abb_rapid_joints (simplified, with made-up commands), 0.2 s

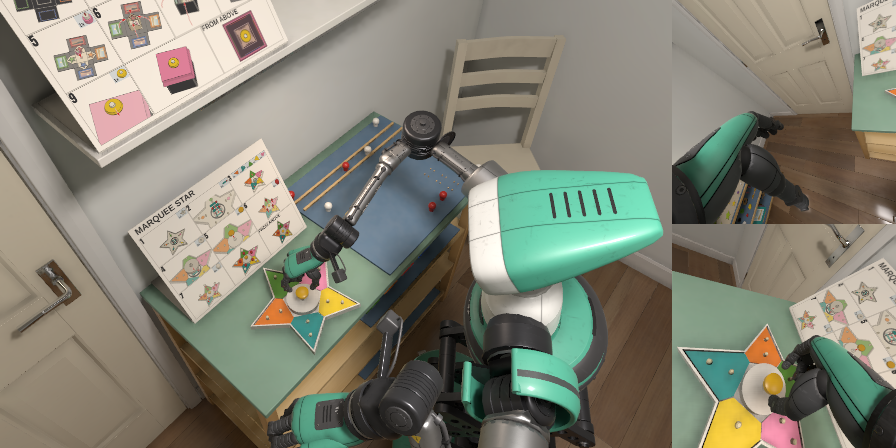R joints 113 42 -106 112 61 -58 63, 540 -55 77, 1 0 -100, 94 33 1, 27, tips 15 18 124, 15 76 125, 6 43 74, -10 40 66, -21 39 59. L joints 138 78 -67 107 92 -115 37, 382 371 427, 0 0 -100, -99 -16 0, 96, tips 15 12 123, 21 -106 124, 4 -106 125, -13 -107 122, -28 -104 102. Torso joints 182. Base. Camera 317 569 1158, 13 -61 -78, -98 -20 0
T_ROB_R: MoveAbsJ [113.1,41.6,-106.1,112.3,61.3,-57.8,62.6], v10, fine, tool0;
T_ROB_R: g_MoveTo 27.1;
T_ROB_R: Set_thumb [14.9,17.5,124.2];
T_ROB_R: Set_index [15.0,76.0,125.1];
T_ROB_R: Set_middle [5.9,43.2,74.3];
T_ROB_R: Set_ring [-9.7,40.0,66.2];
T_ROB_R: Set_little [-21.5,39.2,59.2];
T_ROB_L: MoveAbsJ [138.5,77.6,-66.6,107.3,92.2,-115.1,36.8], v10, fine, tool0;
T_ROB_L: g_MoveTo 96.0;
T_ROB_L: Set_thumb [15.0,12.0,123.1];
T_ROB_L: Set_index [21.1,-105.7,124.2];
T_ROB_L: Set_middle [4.0,-106.2,125.3];
T_ROB_L: Set_ring [-12.5,-106.9,121.5];
T_ROB_L: Set_little [-28.1,-104.4,102.2];
Set_torso [181.5];
Set_base [0.0,0.0,0.0];

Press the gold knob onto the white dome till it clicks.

T_ROB_R: g_MoveTo 20.3;
T_ROB_R: Set_thumb [14.9,22.5,124.2];
T_ROB_R: Set_index [15.0,72.0,125.1];
T_ROB_R: Set_middle [5.9,43.4,74.1];
T_ROB_R: Set_ring [-9.7,40.2,65.6];
T_ROB_R: Set_little [-21.5,39.2,58.9];
Set_base [0.2,0.0,0.0];
